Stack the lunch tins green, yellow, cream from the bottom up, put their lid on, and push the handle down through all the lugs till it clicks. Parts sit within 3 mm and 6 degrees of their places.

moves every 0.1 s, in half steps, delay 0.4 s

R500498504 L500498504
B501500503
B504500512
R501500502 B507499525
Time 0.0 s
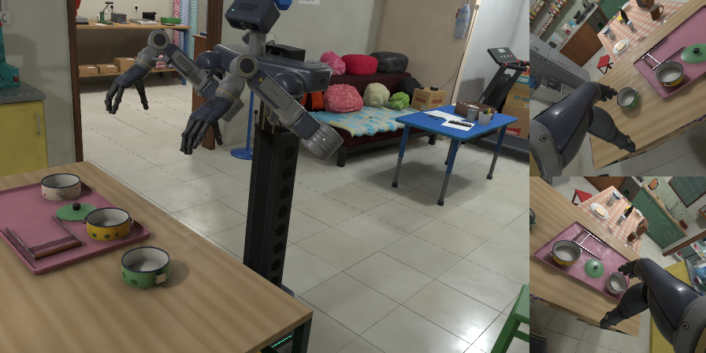C521 R397601633500600500426500433096t515488623i521606624m504606625r487607622l472604602e474596652 L464602562500600500574500567096t515512623i521394624m504394625r487393622l472396602e547596575

B510499537
L500500500 B513499548
B517499557
B519499565
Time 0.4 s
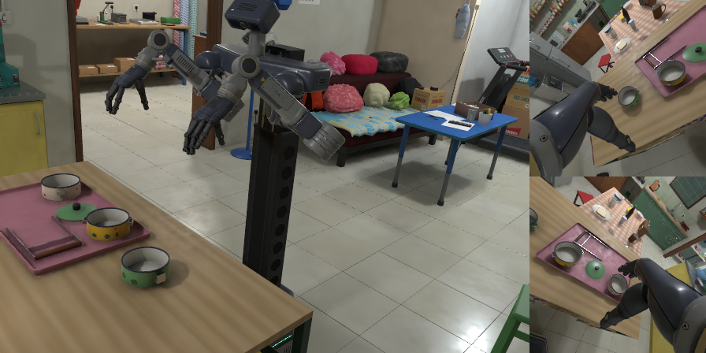C521 R399601626500600500429500429096t515488623i521606624m504606625r487607622l472604602e475595650 L469602559500600500571500571096t515512623i521394624m504394625r487393622l472396602e550596576

B520499571
B521499574
R500498504 B522499576
B521499576
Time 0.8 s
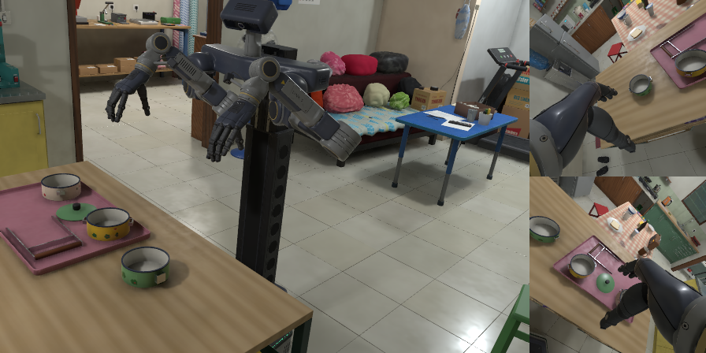C521 R406601607500600500441500419096t515488623i521606624m504606625r487607622l472604602e478596642 L486602551500600500559500581096t515512623i521394624m504394625r487393622l472396602e565596581

B520499573
B519499568
B518499562
B515499554
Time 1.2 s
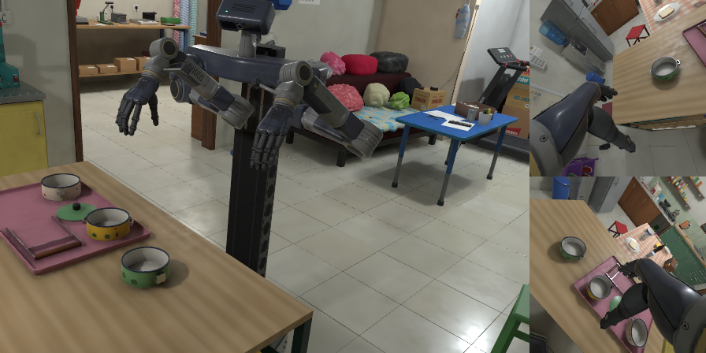C521 R423601581500600500461500408096t515488623i521606624m504606625r487607622l472604602e485596632 L513602545500600500539500592096t515512623i521394624m504394625r487393622l472396602e583596593

B512499543
B509499532
B506499520
B503500509
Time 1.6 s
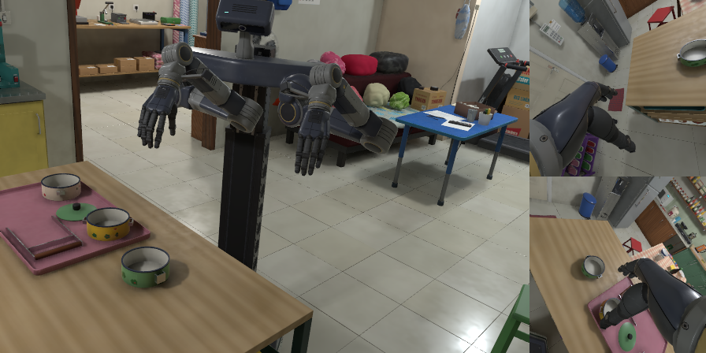C521 R442601562500600501481500402096t515488623i521606624m504606625r487607622l472604602e492596625 L538602546500600500519500598096t515512623i521394624m504394625r487393622l472396602e596596605

hold
hold
hold
hold
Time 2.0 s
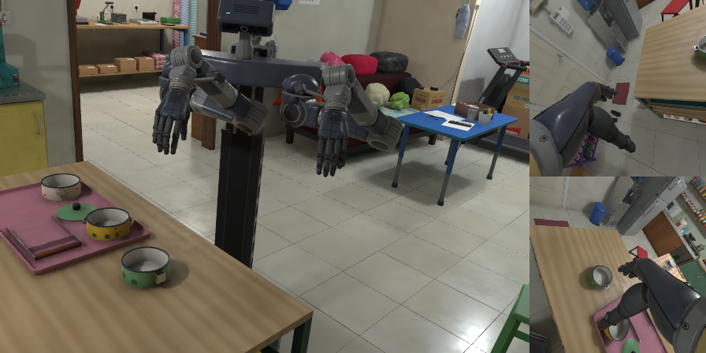C521 R448601558500600500486500401096t515488623i521606624m504606625r487607622l472604602e495596623 L545602547500600500514500599096t515512623i521394624m504394625r487393622l472396602e600596610

Rt500499500i500502500
Rt500493497i500508496m500504498r500502499
Rt500485492i500512493m500513492r500509495l500505497
Rt501480488i500520487m500516489r500513492l499509494
Rt499483487i500519485m500516488r500520485l498516486
Rt499490490i500513489m500511491l498516484
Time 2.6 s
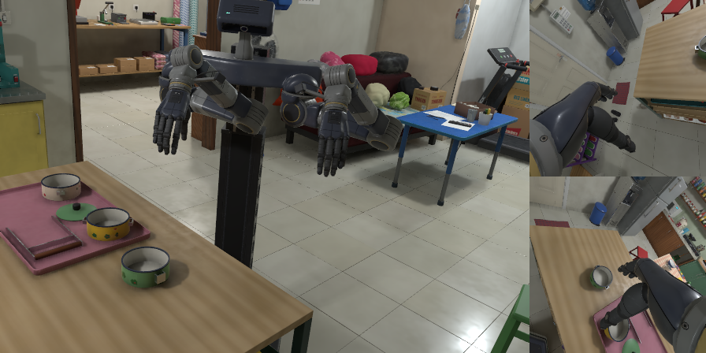C521 R448601558500600500486500401096t515487623i521607624m504607625r487607621l472604602e495596623 L544602546500600500514500599096t515512623i521394624m504394625r487393622l472396602e600596610

Rt500495494i500507493m500508493r500510492
Rm500505496r500504496
hold
R493502504500498500500r500501499l499503496
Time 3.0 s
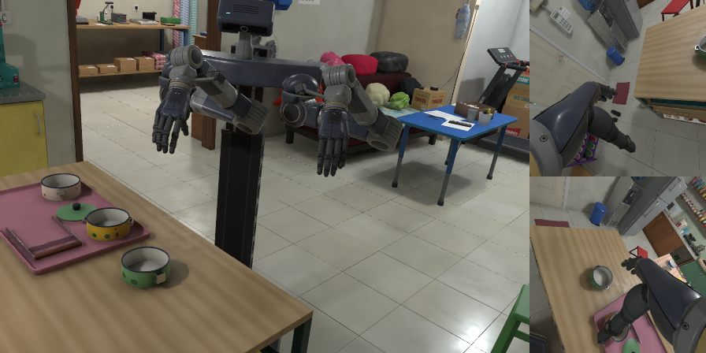C521 R448601558500600500486500401096t515467610i521625611m504624613r487624610l471615594e495596623 L545602546500600500514500599096t515512623i521394624m504394625r487393622l472396602e600596610

R484510508500496500500l499503496
R468524510500492500500
R452540513500486500500
R438556517500482500500
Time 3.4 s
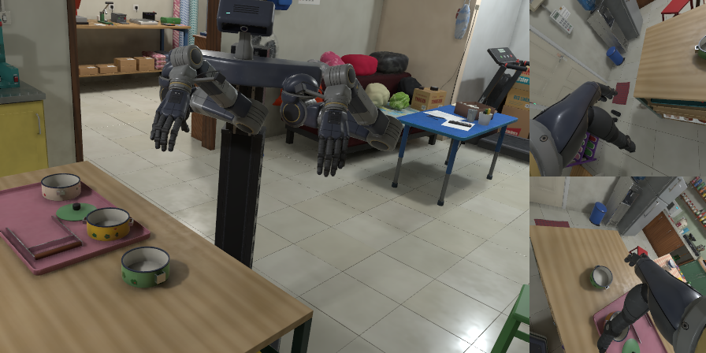C521 R448601558500600500487500401096t515464606i521630607m504630608r487630604l470622587e494596622 L545602546500600500514500599096t515512623i521394624m504394625r487393622l472396602e600596610

R428568520499478498500
R425574519499476498500e465510458
R425576519500476500500e461510456
R426576521500476500500e455512452
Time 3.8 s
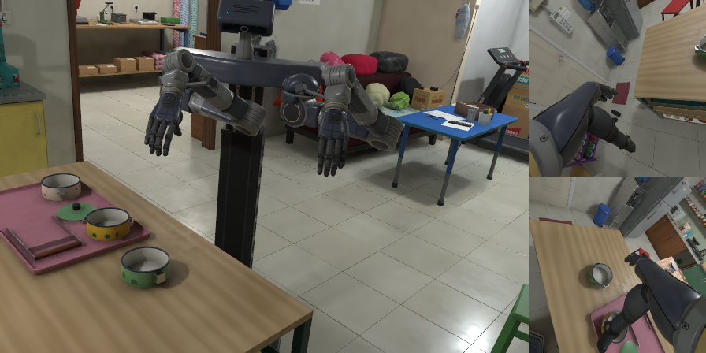C521 R440608560500600500495500400096t515464606i521630607m504630608r487631604l470623586e491598618 L545602546500600500514500599096t515512623i521394624m504394625r487393622l472396602e600596610

R426578521500476500500e449496451
R427578518498476501500e442498451
R429578517498476501500e433516452
R430578519501476502500e428516455
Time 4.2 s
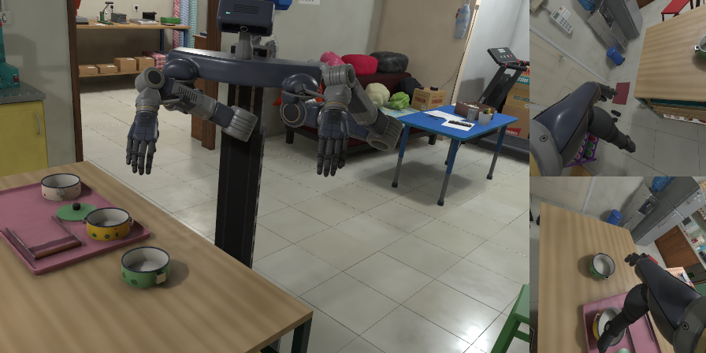C521 R422626564500600500515500401096t515464606i521630607m504630608r487631604l470623586e482600608 L544602546500600500514500599096t515512623i521394624m504394625r487393622l472396602e600596610

R434578519500476500500e424510459
R442572516500478500500e432520469
R453560515498482501500e445528479
R467544511498488501500
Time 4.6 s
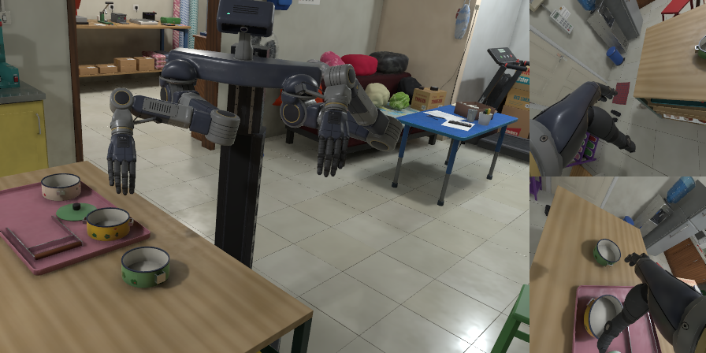C521 R407644568500600500533500406096t515464606i521630607m504630608r487631604l470623586e468601598 L544602546500600500514500599096t515512623i521394624m504394625r487393622l472396602e600596610

R481528507500494500500
R490514503500496500500
hold
hold
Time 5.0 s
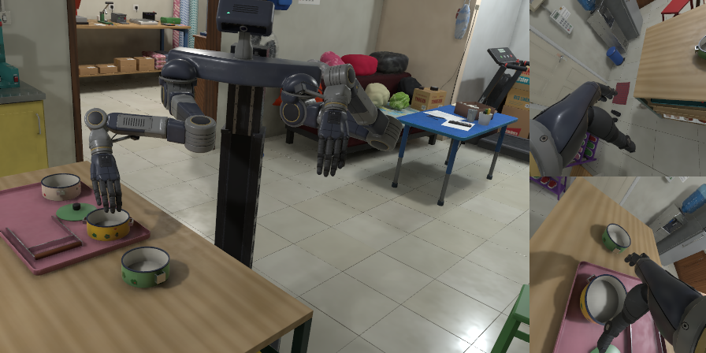C521 R397657570500600500545500411096t515464606i521630607m504630608r487631604l470623586e455606593 L544602546500600500514500599096t515512623i521394624m504394625r487393622l472396602e600596610

hold
hold
hold
R498498504
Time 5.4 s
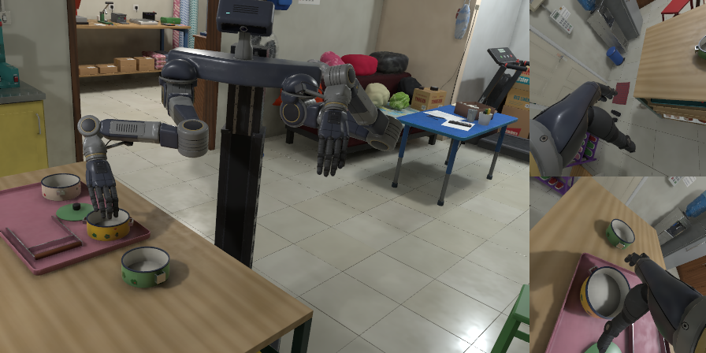C521 R395659571500600500547500412096t515464606i521630607m504630608r487631604l470623586e453608592 L544602546500600500514500599096t515512623i521394624m504394625r487393622l472396602e600596610

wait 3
R501506502
R500514500
R500526500
R500534500
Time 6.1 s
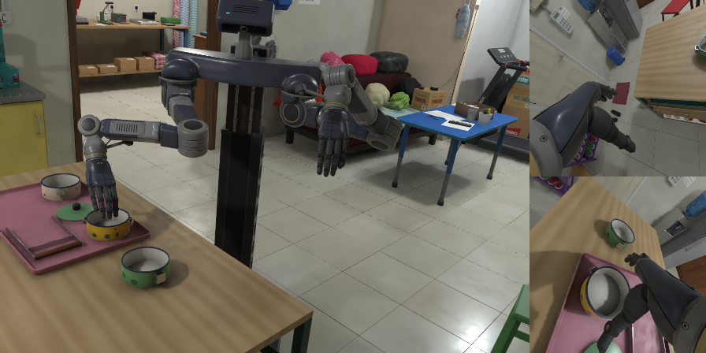C521 R395659571500600500547500412096t515464606i521630607m504630608r487631604l470623586e453608592 L544602546500600500514500599096t515512623i521394624m504394625r487393622l472396602e600596610

R501536502
R501530502t500504504i500494505m500496504r500496504l501495505e502510503
R499520503t500505505m500495505r500495505l502494506e501506502
R498512501i500494505l501495506e500502500
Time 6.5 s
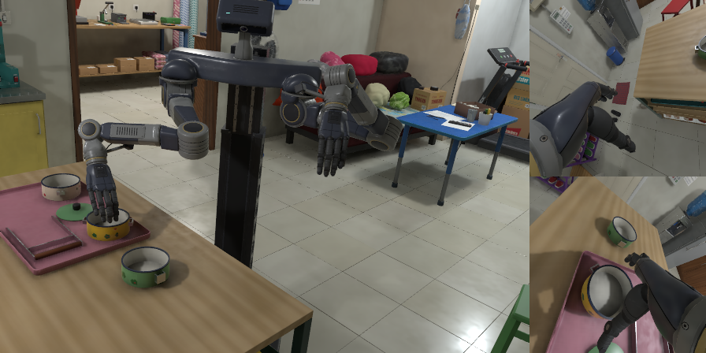C521 R396665570500600500547500412096t515464606i521630607m504630608r487631604l470623586e454611593 L544602546500600500514500599096t515512623i521394624m504394625r487393622l472396602e600596610

Rt500503503i500494504m500495504r500495504l500494505
Rt500503502i500494504m500494504r500494504l500495504
Rt500503502i500499501m500494504r500494504
Rt500504502i500501499m500495504r500495504l500495504
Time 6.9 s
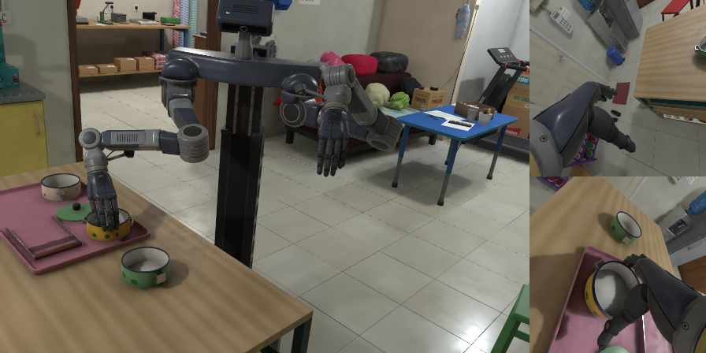C521 R396670570500600500547500412096t515468610i521624612m504626612r487626609l472615594e454612594 L544602546500600500514500599096t515512623i521394624m504394625r487393622l472396602e600596610

Rt500503502m500496503r500496503l500495504
Rt500503502m500495503r500496503
Rm500499500r500495503l500494504
Rt500502501m500501499r500495503l500495503
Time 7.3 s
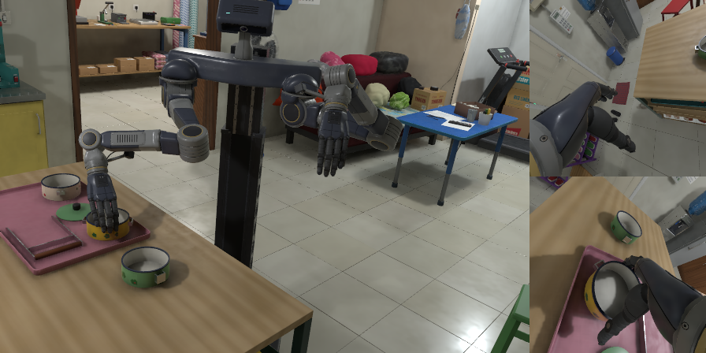C521 R396670570500600500547500412096t516471613i521622614m504620617r487620613l472610598e454612594 L544602546500600500514500599096t515512623i521394624m504394625r487393622l472396602e600596610

Rt500504502i500501500r500495503
Rt500504503r500496503l500497502
Rt500504503r500501500l500497502
Rt500504503l500496502
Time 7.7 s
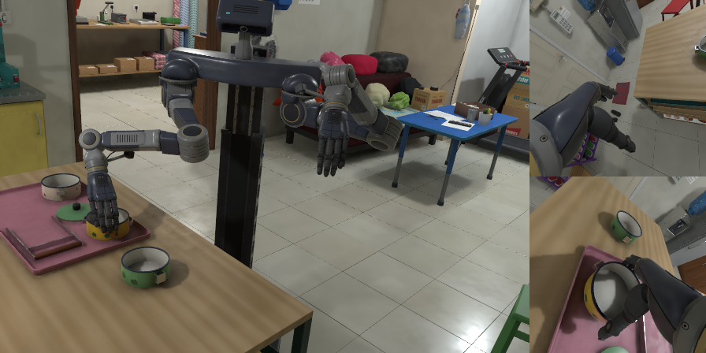C521 R396670570500600500547500412096t515475615i521623613m504618618r488614617l472603603e454612594 L544602546500600500514500599096t515512623i521394624m504394625r487393622l472396602e600596610

Rt500504502l501500500
Rt500505501i500496502m500498500r500502498l500513492
R499500503t500518505i500489505m500495502
Rt500531506i499484507m500491503
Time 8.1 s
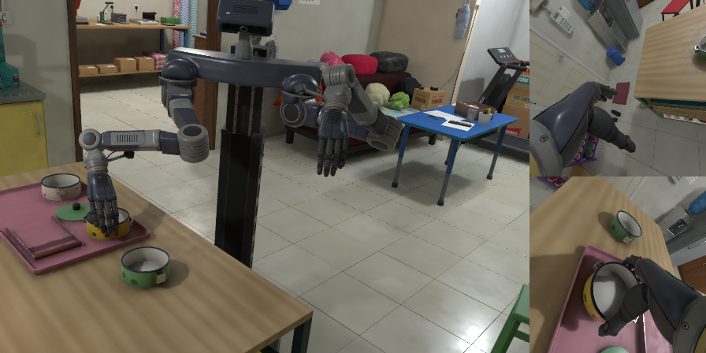C521 R396670570500600500547500412096t515479619i521624613m504619618r487614618l472600605e454612594 L544602546500600500514500599096t515512623i521394624m504394625r487393622l472396602e600596610

R499498503t501533505i499485506m500490503r500496502
R498490501i499484506m500488503r500496502l500501499
R502480499500502500500
R508464490500508500500t500530503m501488503r501495502
R518450480500514500500
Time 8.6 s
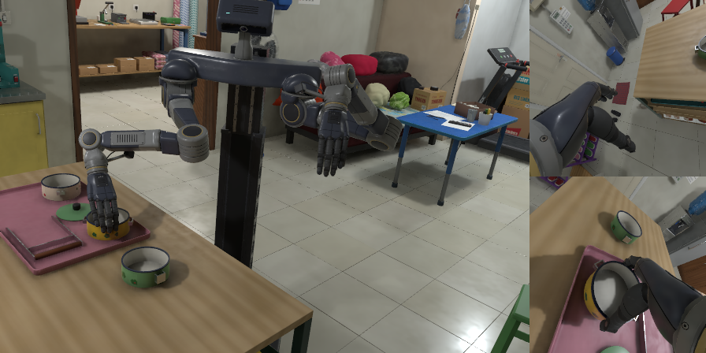C521 R396670571500600500547500412096t515487621i521619615m503618618r487615617l472611598e454612594 L544602547500600500514500599096t515512623i521394624m504394625r487393622l472396602e600596610

R533446461500522500500
R544452445500530500500e565456522
R555462432500536500500
R559470424500538500500t499531504r500497501
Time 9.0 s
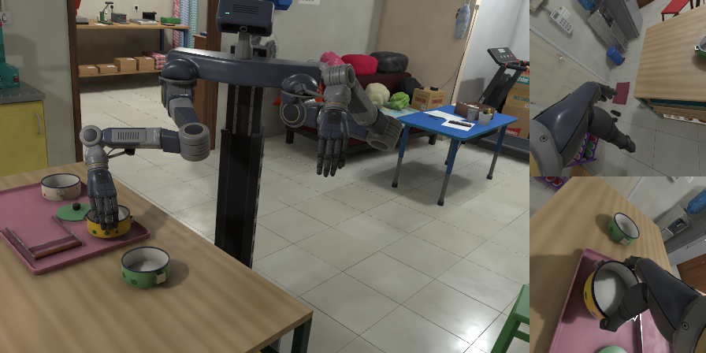C521 R398663568500600500542500409096t516487621i521618616m504617619r487614618l473609599e457608594 L544602546500600500514500599096t515512623i521394624m504394625r487393622l472396602e600596610

R563476422498538501500
R563480422498538501500e555486541
R562484421498538501500e546488538
R562486421498538501500
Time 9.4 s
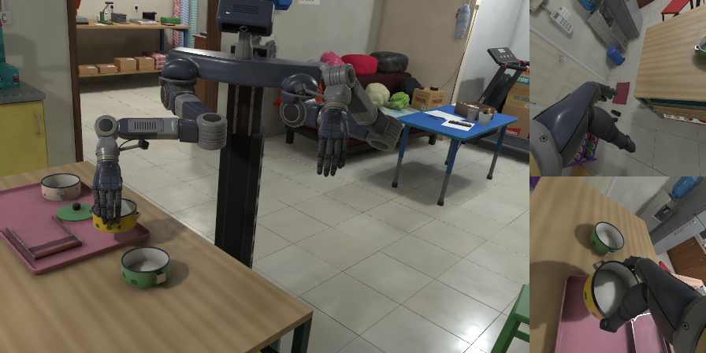C521 R407655555500600501521501402096t516487621i521618616m504617619r487613618l473609599e473601601 L545602546500600500514500599096t515512623i521394624m504394625r487393622l472396602e600596610

R561490423500536500500
R555496429500534500500
R545500440498530501500
R537504452497524499500
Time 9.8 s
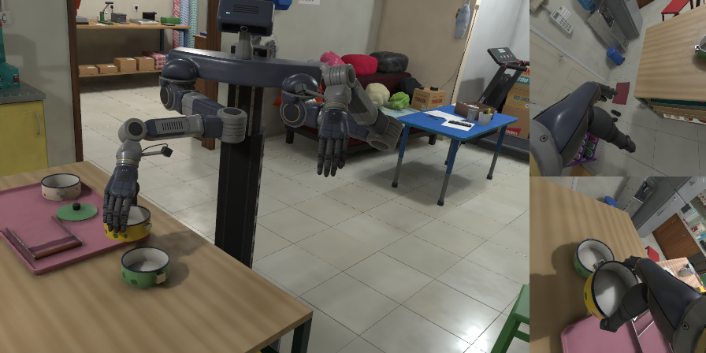C521 R423651535500600501489501401096t516487621i521618616m504617619r487614618l473609599e483599609 L545602546500600500514500599096t515512623i521394624m504394625r487393622l472396602e600596610

R524504469497516499500
R512504486498510501500
R504502495
Re498494497
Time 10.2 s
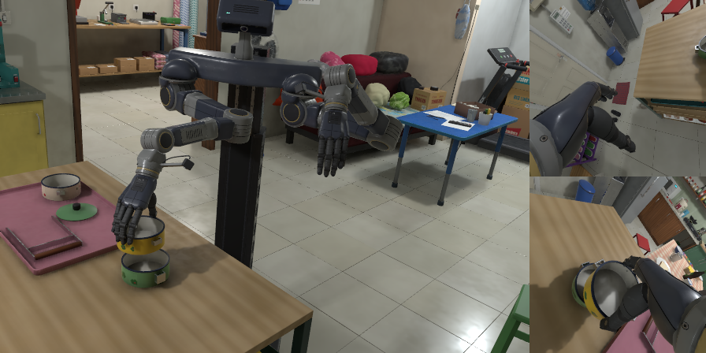C521 R433651523500600501469501405096t516487621i521618616m504617619r487614618l473609599e484602610 L545602546500600500514500599096t515512623i521394624m504394625r487393622l472396602e600596610

R498498504499500498500
Rt498531503r501496501
hold
R499500503
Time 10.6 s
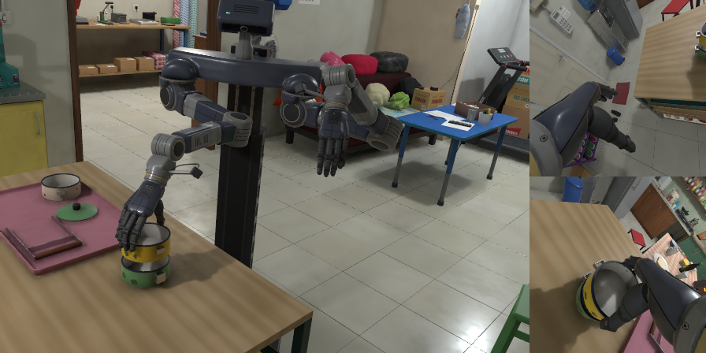C521 R436652519499600500463500407096t516487621i521618616m504617619r487614618l473609599e484603610 L544602546500600500514500599096t515512623i521394624m504394625r487393622l472396602e600596610

R497504502
R497506502501498502500
R498508504
R498508504501498502500
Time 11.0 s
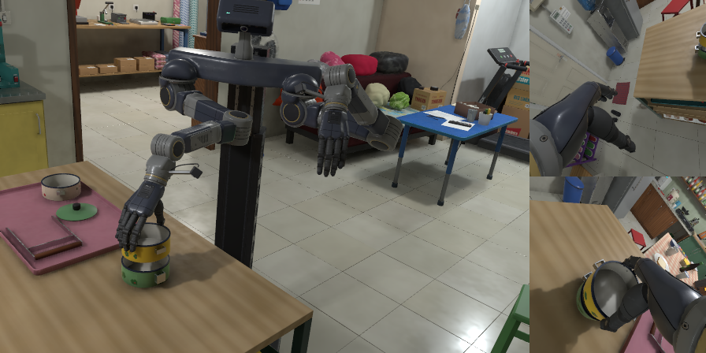C521 R436652519500600500463500407096t515487621i521618616m504617619r487614617l473610599e484602610 L544602546500600500514500599096t515512623i521394624m504394625r487393622l472396602e600596610

R498508504
R499508503498498501500
R499508503
R498508504
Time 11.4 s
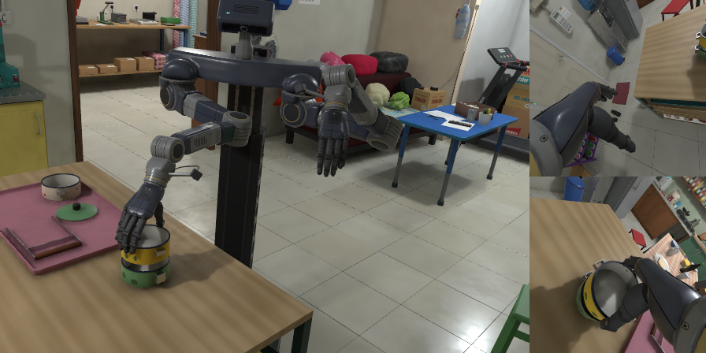C521 R436654519499600501464500407096t515487621i521618616m504617619r487614617l472610598e484603610 L544602546500600500514500599096t515512623i521394624m504394625r487393622l472396602e600596610

R497508502
R498508501
R499506503t500530503r500496501
R498506504
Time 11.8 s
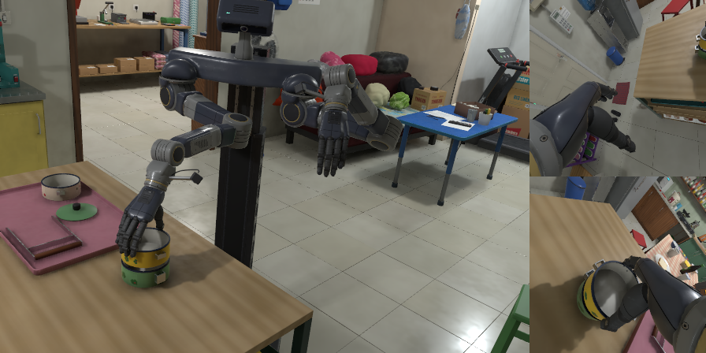C521 R436657519498600500465500406096t515487621i521618616m504617619r487614617l472610598e484605611 L545602546500600500514500599096t515512623i521394624m504394625r487393622l472396602e600596610

R498504504
R499502503
hold
hold
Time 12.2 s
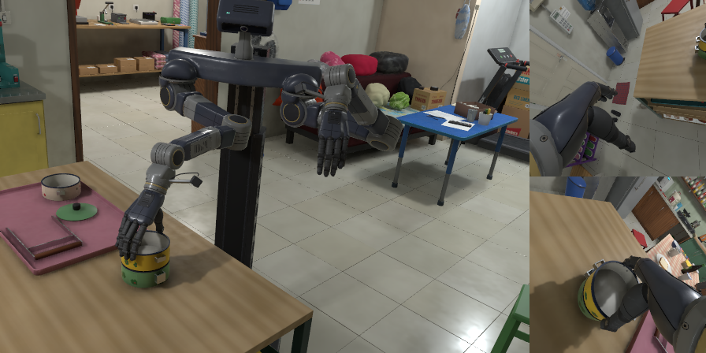C521 R436659519498600500465500406096t515487621i521618616m504617619r487614617l472610598e484606611 L544602546500600500514500599096t515512623i521394624m504394625r487393622l472396602e600596610

Rt500515503i500492504m501494502r500498501l500501500
R498500501t499500500i500500501m500500501r500500501
Rt500498499i500501499m500501499r500502499l500501499
R499498503t500497498i500502498m500502497r500503498l500503498
Rt499497498i500503496m500504496r500504496l500504497
R498494504t501500500i500499500m500500499r500500499l501500500
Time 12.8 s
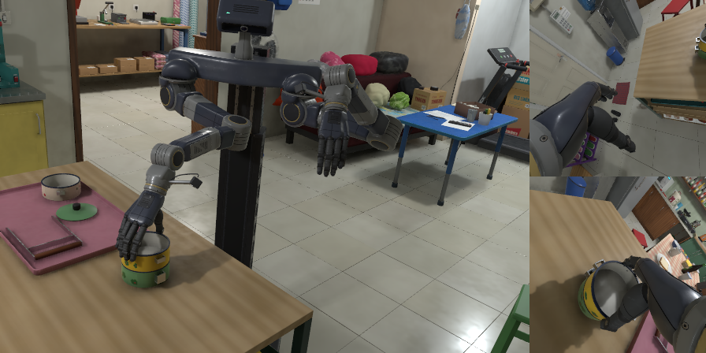C521 R436659519499600501465500406096t515487621i521620615m504618619r487614617l472610598e483606610 L545602547500600500514500599096t515512623i521394624m504394625r487393622l472396602e600596610

R498488504t500495499i500506495m500507495r500508494l500507494
R494482506t501485492i500507495m500509492r501509493l498510489
R484474517t499482489r501509493l497510490
R473470533t498487490i500504497r500508494l498507492e504480500
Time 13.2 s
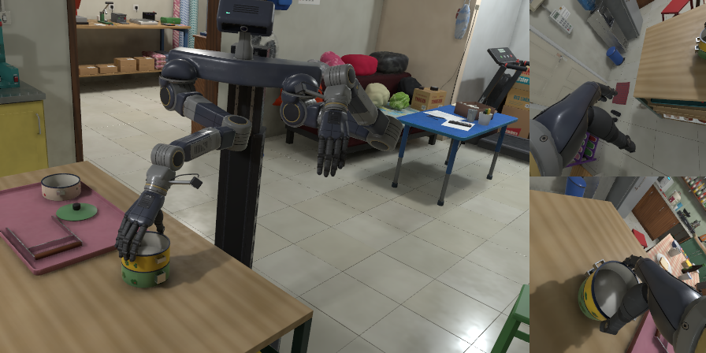C521 R436659519498600500465500406096t514483619i521622613m504621616r487617614l472614595e484606611 L544602546500600500514500599096t515512623i521394624m504394625r487393622l472396602e600596610

R457474552t500494493e510476505
R441482568
R431490579502498499500r500501499
R427498584
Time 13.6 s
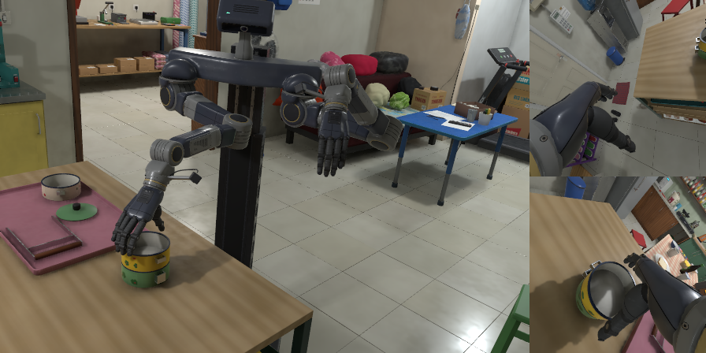C521 R433654521498600500465500406096t515468611i521628608m503629608r488626608l470623586e485603611 L545602546500600500514500599096t515512623i521394624m504394625r487393622l472396602e600596610

R425502585e492496491
R425502585500500500500e486494485
R427502584
R427502584
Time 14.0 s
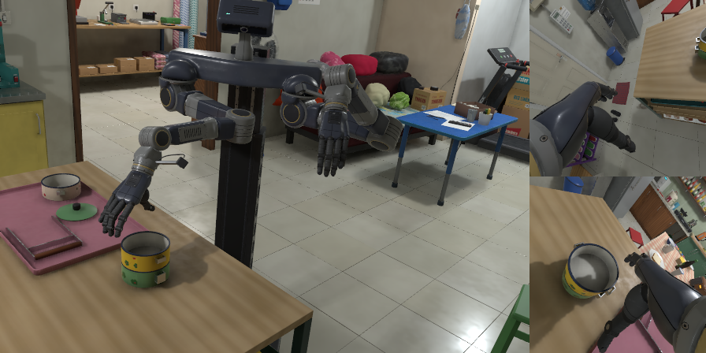C521 R419651539499600500466500406096t515464606i521629607m503630608r487631605l469625584e486601612 L544602547500600500514500599096t515512623i521394624m504394625r487393622l472396602e600596610

R424502583502498499500
R424504583e448502457
R425504585e440498455
R425504585e430502454
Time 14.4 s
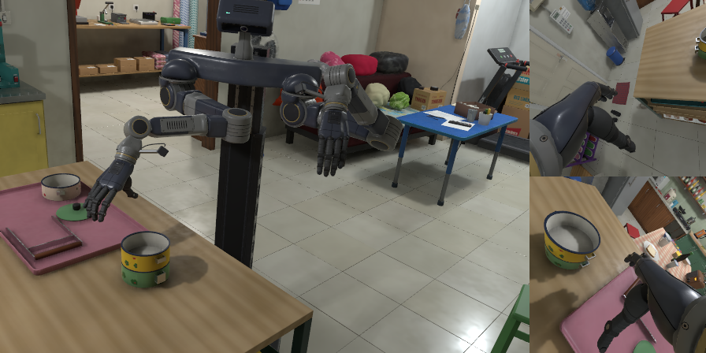C521 R405652555499600500466499406096t515464606i521629607m503630608r487631605l469625584e481601608 L544602546500600500514500599096t515512623i521394624m504394625r487393622l472396602e600596610

R425506585
R425506585500498500500
R425506585
R427506584e386508471
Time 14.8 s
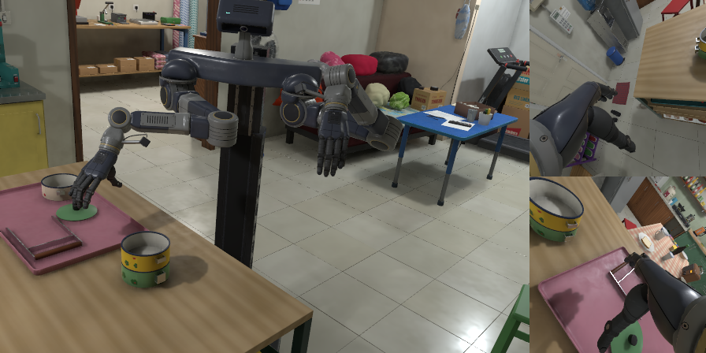C521 R389652573499600500466500406096t515464606i521629607m504630608r487631605l469625584e468602598 L544602546500600500514500599096t515512623i521394624m504394625r487393622l472396602e600596610

R427506584501500497500e377504479
R427508584e373510491
R426508587e374518504
R427508584500500500500e378514515
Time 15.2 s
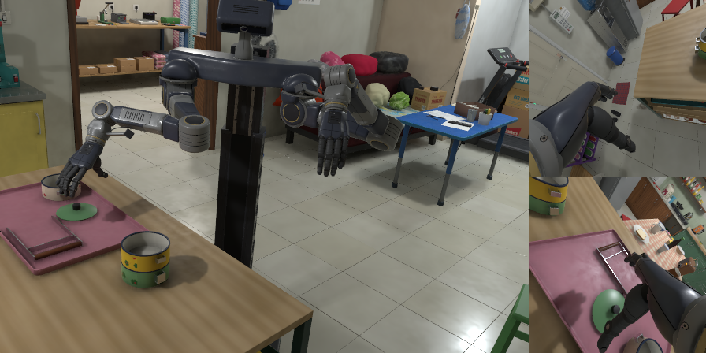C521 R373654591499600500467500405096t515464606i521629607m504630608r487631605l469625584e445605590 L544602546500600500514500599096t515512623i521394624m504394625r487393622l472396602e600596610

R431510579e386508524
R436512576e395486528
R448512564500498500500e414484528
R457510549e436482525
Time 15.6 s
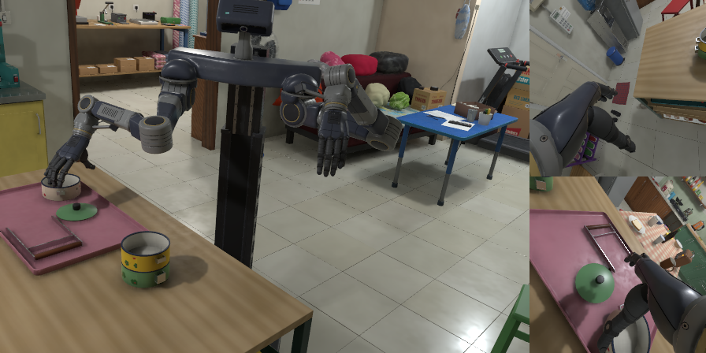C521 R357655609500600500468500405096t515464606i521629607m504630608r487631605l469625584e417607590 L544602546500600500514500599096t515512623i521394624m504394625r487393622l472396602e600596610

R473508533e459482518
R485506518e481484507
R494502509
hold
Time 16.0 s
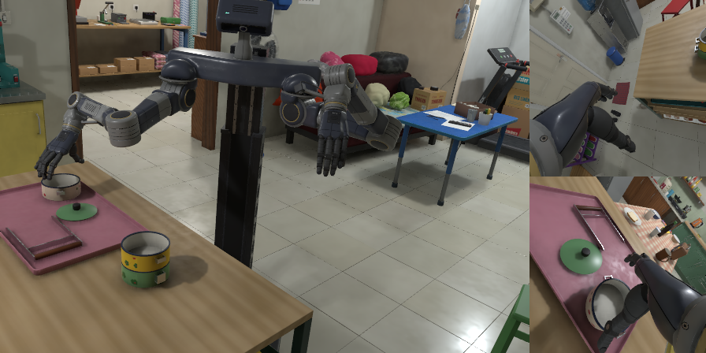C521 R343658625500600500469500405096t515464606i521629607m504630608r487631605l469625584e397604597 L544602547500600500514500599096t515512623i521394624m504394625r487393622l472396602e600596610

hold
R501500502
hold
hold
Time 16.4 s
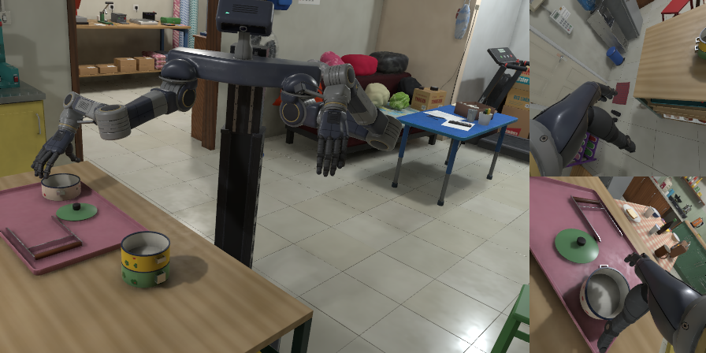C521 R341659627500600500469500405096t515464606i521629607m504630608r487631605l469625584e394602598 L544602546500600500514500599096t515512623i521394624m504394625r487393622l472396602e600596610

hold
R503500501
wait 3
R499506503
R499514503
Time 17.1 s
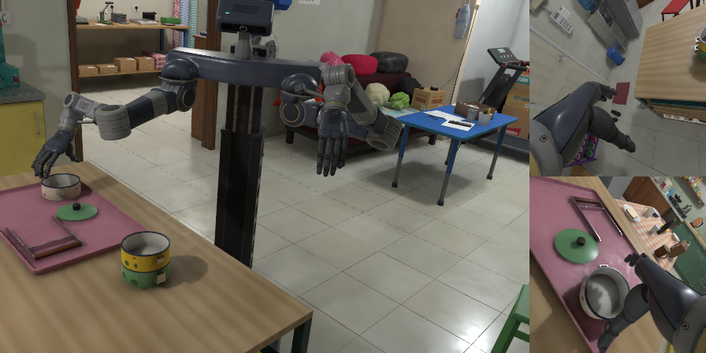C521 R341659627500600500469500405096t515464606i521629607m504630608r487631605l469625584e394603598 L544602546500600500514500599096t515512623i521394624m504394625r487393622l472396602e600596610

R501526502
R501534502
R501536502
R501530502t500503504i500496504m500496504r500496504l501496505e501510502
R499520503t500504505m500496505r500495504e500502500
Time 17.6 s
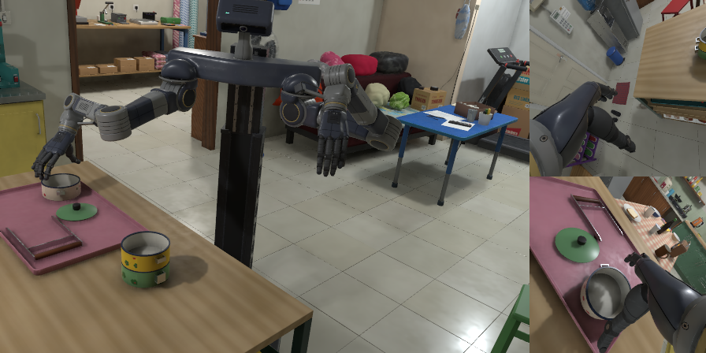C521 R341662627500600500469500405096t515464606i521629607m504630608r487631605l469625584e394604598 L544602547500600500514500599096t515512623i521394624m504394625r487393622l472396602e600596610

R499510503t500504504i500496504r500495504l502495505
R501504502t500504503i500495504m500495504r500495504l501495505
Rt500503502i500495504m500494504r500495504l501496504
Rt500503502i500494504m500495504r500495504
